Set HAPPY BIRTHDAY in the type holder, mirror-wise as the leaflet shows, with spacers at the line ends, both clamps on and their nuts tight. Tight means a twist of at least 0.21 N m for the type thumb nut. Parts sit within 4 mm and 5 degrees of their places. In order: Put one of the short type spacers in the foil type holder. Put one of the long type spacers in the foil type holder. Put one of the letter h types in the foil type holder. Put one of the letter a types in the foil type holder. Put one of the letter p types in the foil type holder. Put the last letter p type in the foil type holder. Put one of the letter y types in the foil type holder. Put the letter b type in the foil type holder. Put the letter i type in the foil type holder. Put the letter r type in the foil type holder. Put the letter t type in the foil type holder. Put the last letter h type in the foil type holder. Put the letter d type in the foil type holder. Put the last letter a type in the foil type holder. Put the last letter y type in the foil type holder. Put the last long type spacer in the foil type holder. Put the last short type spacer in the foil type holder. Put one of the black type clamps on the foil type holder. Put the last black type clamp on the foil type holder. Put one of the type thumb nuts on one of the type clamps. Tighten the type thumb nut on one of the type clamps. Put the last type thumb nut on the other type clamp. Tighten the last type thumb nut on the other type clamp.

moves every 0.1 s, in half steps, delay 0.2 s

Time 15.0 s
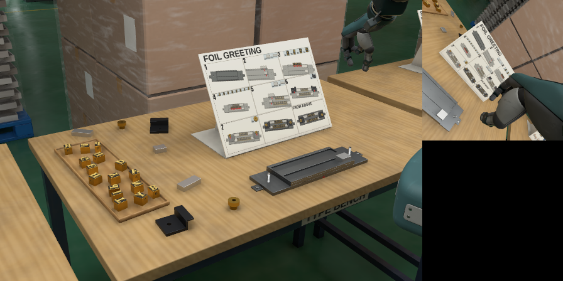C526 R590578527520597512449500586019t515523624i516571625m507544574e614474429

B532500500
B544500500
B553500500
B560500500
B565500500
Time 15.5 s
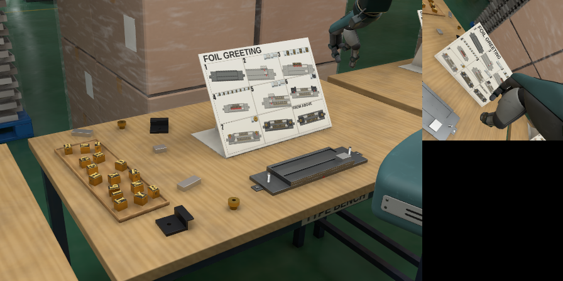C526 R580578537520597512449500586019t515523624i516571625m507544574e601474440

B567500501
B567500501
B564500500
B558500500
B549500500
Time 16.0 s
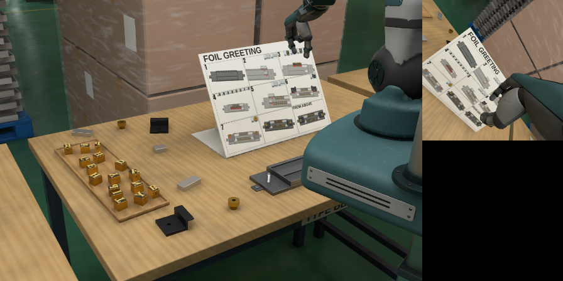C526 R554578559520597512449500586019t515523624i516571625m507544574e576474463

B540500500
B528500500
B514500500
hold
hold
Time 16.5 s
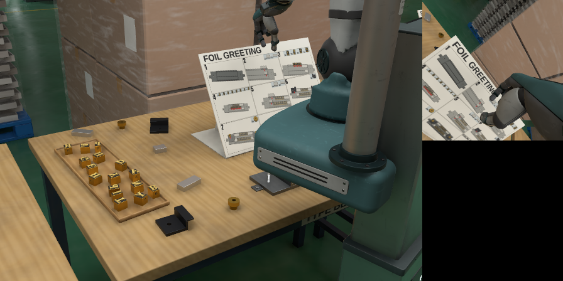C526 R538578574521597512449500586019t515523624i516571625m507544574e562474475

hold
hold
hold
hold
R500488500t500492500i500508500
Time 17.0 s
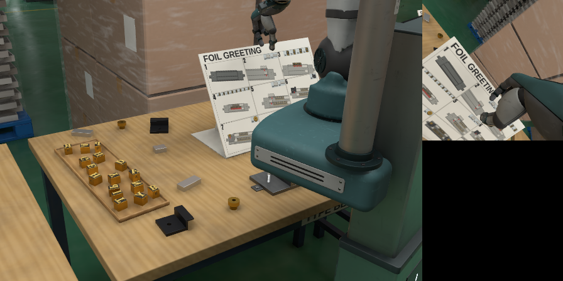C526 R538578574520597512449500586019t515523624i516571625m507544574e563474475

R496474501t500480500i500520500
R480456499500494500500
R458444497500488500500
R421454497502478499500
R390472495502472499500
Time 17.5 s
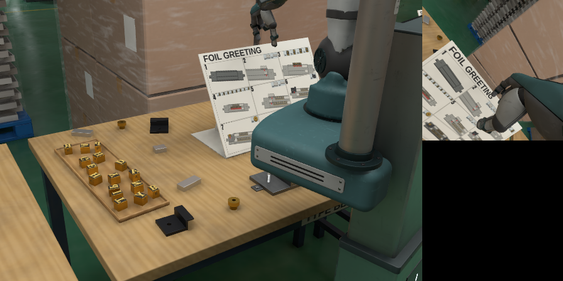C526 R536572573520597513446500584046t515506624i515589625m507544574e563474471

R371488495500468500500
R366496494500468500500
R363500491500470500500
R362502490500470500500
R362502490501472502500
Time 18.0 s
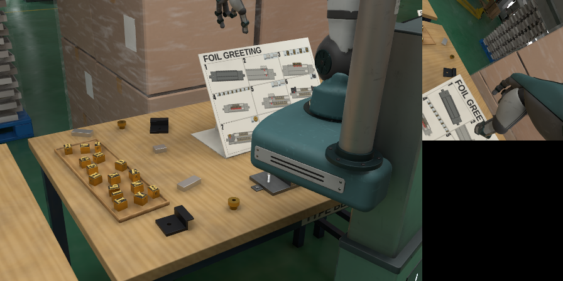C526 R508566573518597518427500568049t515503624i515590625m507544574e558475478

R360502491503474500500
R362502490503474500500
R362502490503476500500
R362502490501478502500
R363502491503478500500
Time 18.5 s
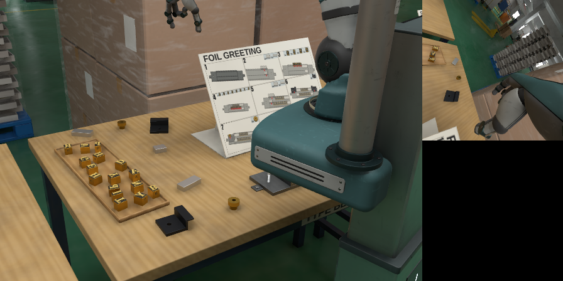C526 R474566572514596523413501549049t515503624i515590625m507544574e545479489

R365502490503480500500
R365502490504480502500
R366502492504482502500
R366502492503482500500
R366504492503484500500
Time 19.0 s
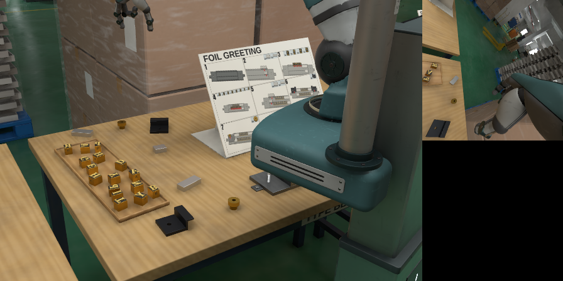C526 R440566571510596527405501532049t515503624i515590625m507544574e526490498

R369510492503484503500
R378536494503486503500
R395566495504488502500
R431598496503492500500
R463620497501494502500
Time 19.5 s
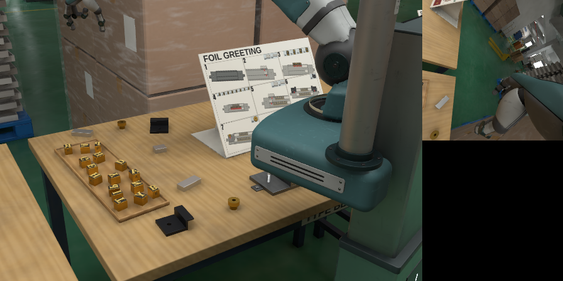C526 R408571569507595529402501519049t515503624i515590625m507544574e505511505

R487630498503496503500
R496632498
R499632498503498500500
R500632500503498500500
R500632500
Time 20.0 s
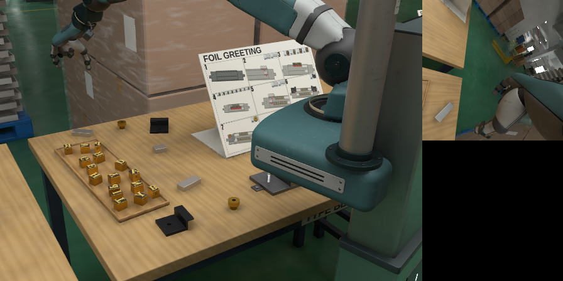C526 R400601569505595531401500515049t515503624i515591625m507544574e498525508

R500626500501498502500
R502612499
R502594499
R500564500
R500540500
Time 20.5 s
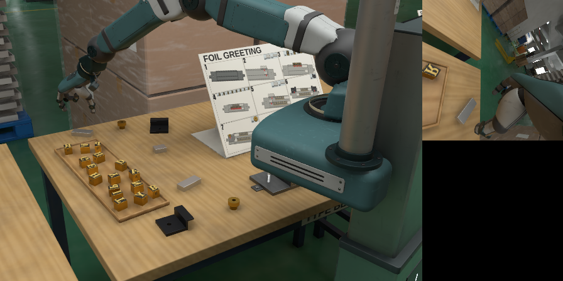C526 R401633569505594532401500514049t515503624i515591625m507544574e493543511

R500516500
hold
hold
R500500500
hold
hold
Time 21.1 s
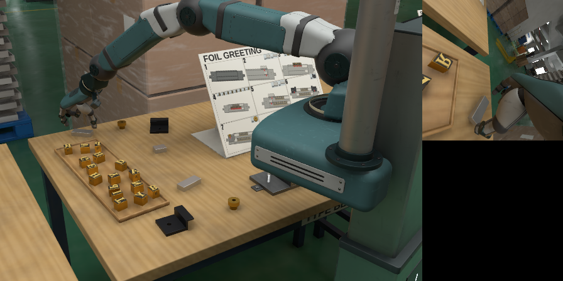C526 R401641569505594533401500514049t515503624i515591625m507544574e493547511

hold
R504502502500500500500
R508508503
R507514502
R503520500
R500520500
R500520500t500506500i500493500
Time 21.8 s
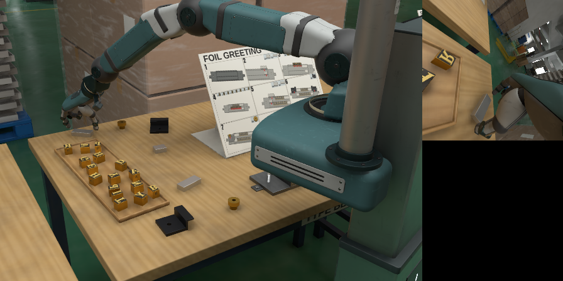C526 R402643569505594533401500514049t515503624i515591625m507544574e493548511

R501512502
Rt500506500i500494500
Rt500505500i500494500
R500500500t500505500i500494500
Rt500502500i500498500
Rt500505500i500495500m500500498
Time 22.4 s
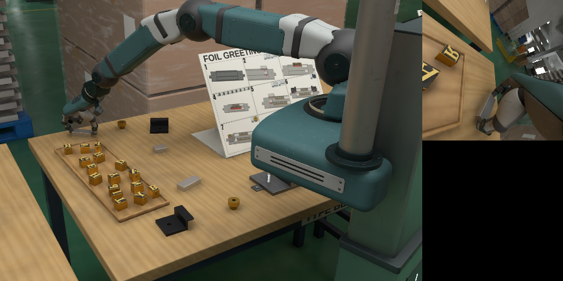C526 R402646569505594533401500514039t515509624i515583625m507544574e493550511

Rm500500497
Rt500506500i500494500m500500497
R502500499508490501500m500500497
R502502496520478499500m500500497
R502504493540464500500m500500497
R505506490552456502500
R506504492548462503500
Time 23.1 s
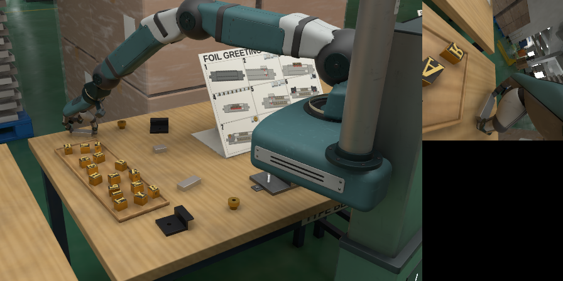C526 R402646569501591542400500504038t515509624i515582625m507544569e492547511

R503504495535476504500t501505500i501496500m500500499
R502502499518488503500t500502500i500499500m500501500
Rt500499500i500501500m500500501
Rt500497500i500503500m500500501
R501500502500500500500t500495500i500505500
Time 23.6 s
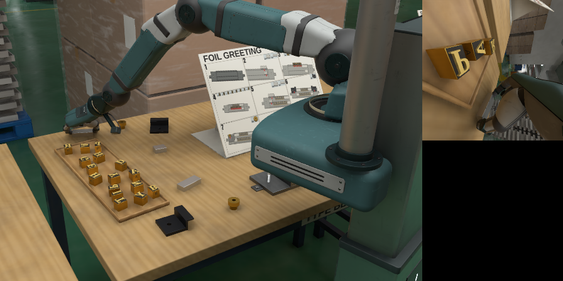C526 R402646569486573567402500480039t515509624i515583625m507544567e492545509

Rt500494500i500507500m500500503
Rt500497500i500505500m500500504
Rm500500505
R500498500t500507500i500494500m500500504
R500488500498502501500t500512500i500488500
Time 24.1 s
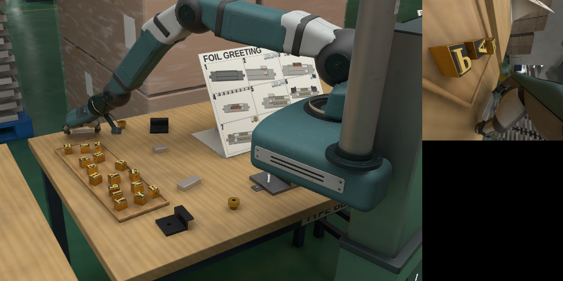C526 R402646569486573567402500480049t515503624i515590625m507544571e492545509

R500476500491508505500t500512500i500488500
R498476504470526518500t500505500i500488500
R499484508447546530500t500502500i500497500m500500499
R501490510433560539500t500505499i500496499m500500497
R502490509429564543500t500502500i500498500m499500500
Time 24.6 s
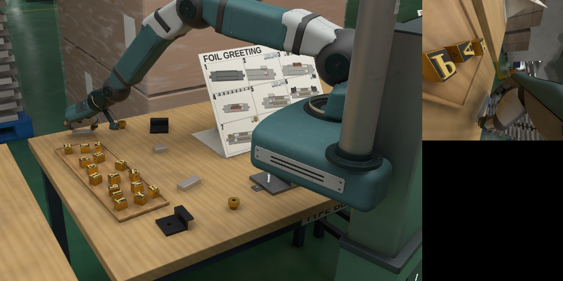C526 R402643569488581558401490493029t515515624i515575625m507544574e493542510

R505492509427566544500t500499500i500500501m500500501
R506496510429568546500t500503500i500496500m500500501
R506498510429568546500t501506500i501494499m500500497
R508500509429566546500t500502500i500497499m500500501
R509500508433564545500t500504499i500496499m500500499
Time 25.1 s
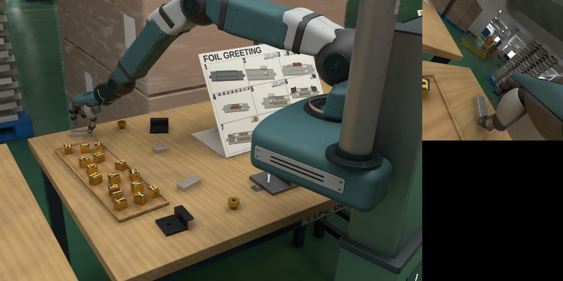C526 R402641570472595510426472561024t515518624i515572625m506544573e495541513

R508500506439558542500t500501500i499503500m500500502
R507500505454544532500
R504500502469530522500i500503501
R503500500485514510500
R501500502495504504500
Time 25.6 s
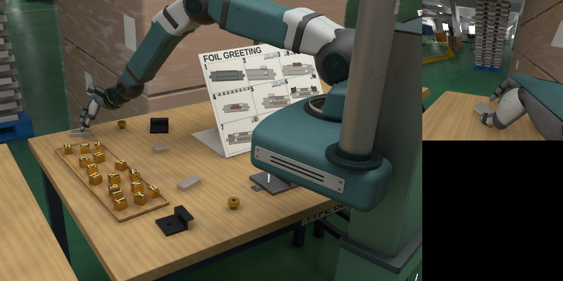C526 R403641570439578485472496596021t515522624i515572625m506544574e496541515

hold
R500500500500500500500
hold
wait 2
R497504500t500499500
R493508498
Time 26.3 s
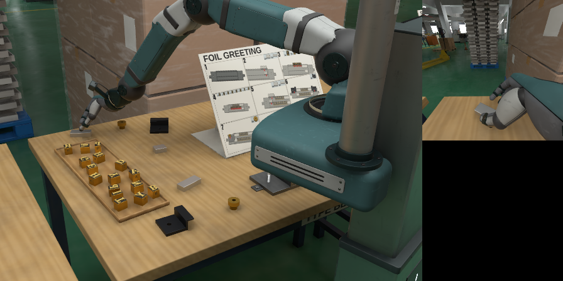C526 R403641570436575485476500597021t515522624i515572626m506544574e497541515

R493514498
R497518497
R500522500500500500500
R500520500t500505500i500495500
R500514500
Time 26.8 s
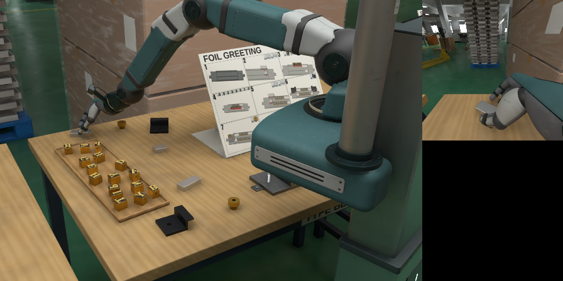C526 R402645570436575484476500597022t515521624i515572626m506544574e496545515

Ri500494500
Rt500504500i500494500
Ri500494500
Rt500503500i500499499
Rt500502500i500497499m500500499
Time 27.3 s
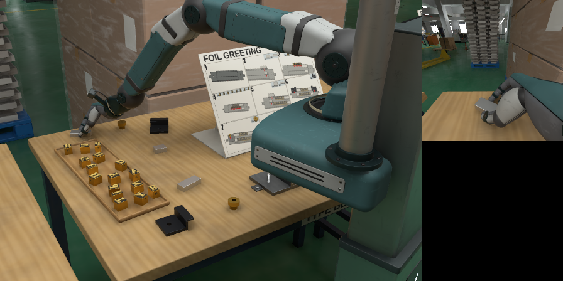C526 R402646570436575484476500597013t515526624i515565626m506544574e495546515

Rm500500498
R500498500500498497500i500496499m500500497
R498498501504494489500
R496498501507486478500
R493496501515470463500
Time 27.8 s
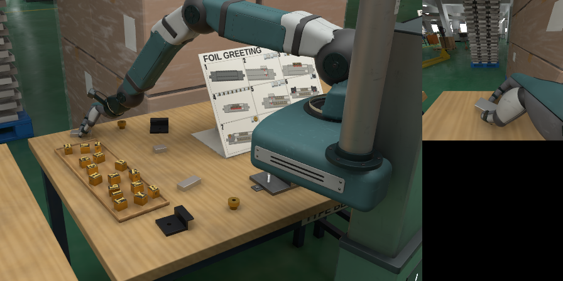C526 R402646570439577484474500597013t515526625i515564625m506544571e496546515

R490494501522454449500
R489494499528442447500
R490494498533436450500
R490496495537430457500
R492498494540428463500
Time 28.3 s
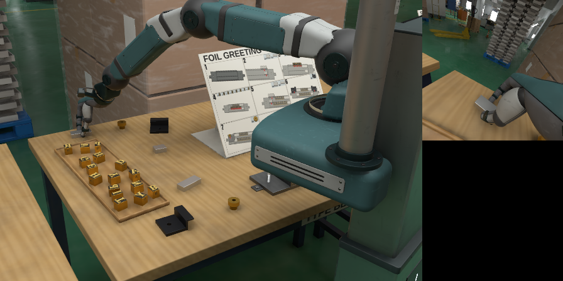C526 R401646570482597486437499578013t515526625i515564625m506544571e494551514

R495500491545426469500
R496500490548428477500
R498500489554428483500
R501502489558432487500
R504504489561438495500
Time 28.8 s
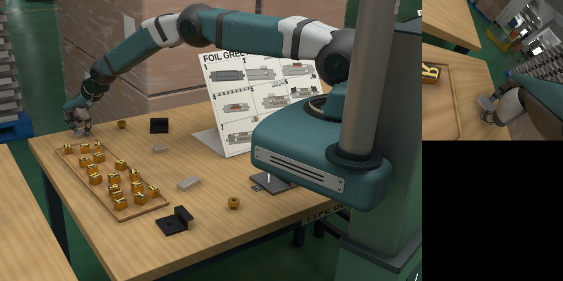C526 R400646569505597526403499523013t515526625i515564625m506544571e492552512

R506506489561446500500
R506504492549462502500
R505504496534476502500
R502502499517488501500
hold
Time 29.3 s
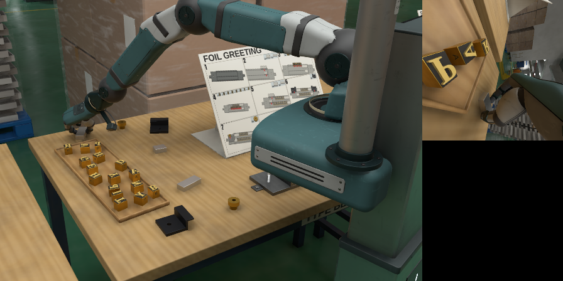C526 R401646568488575565402500481013t515526625i515564625m506544571e492545509

hold
hold
Rt500506498i501496499m500500498
R500496500m500500497
R500488500i501495499m500500497
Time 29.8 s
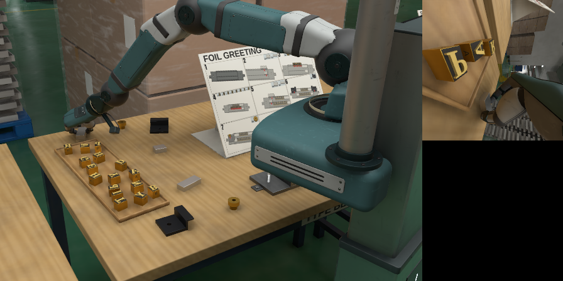C526 R401646568486573567402500480012t515526625i515564625m506544571e492545509

R501476502m500500498
R504456502498502501500m500500498
R514436504i500495499
R539426506494508500500
R567428511487514498500
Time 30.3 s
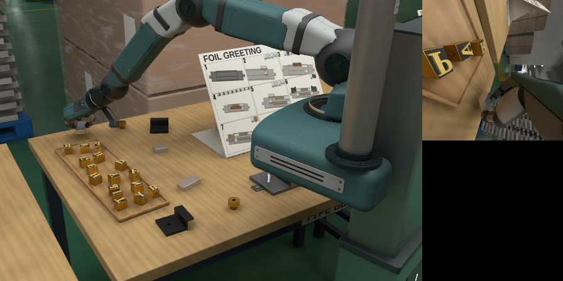C526 R402638569487574566402500480012t515527624i516564625m507544567e493538509

R591446517482522497500
R606466519480526499500
R613480521480526499500
R612486522482526497500
R598490518485522497500
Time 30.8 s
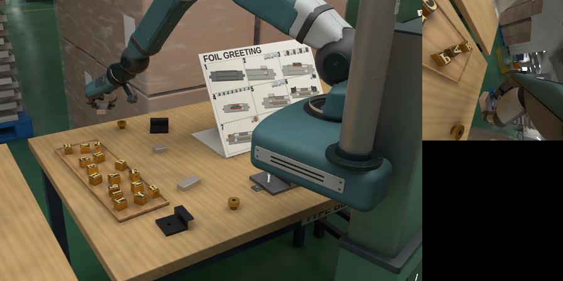C526 R425626572498582557400499498012t515527624i515564625m507544566e504517510

R581494514489518499500
R557496511494512500500
R536498508
R519498507499504498500
hold
